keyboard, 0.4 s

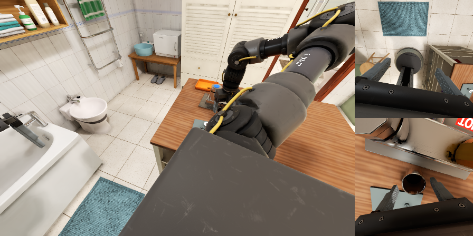R 245 479 529, 0 100 0, 99 0 11, 78. L -354 259 121, 0 100 0, 52 0 86, 110. Base. Head -59 46. Camera 543, 0 72 70, 100 0 0

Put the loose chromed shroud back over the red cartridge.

R> f23 q2
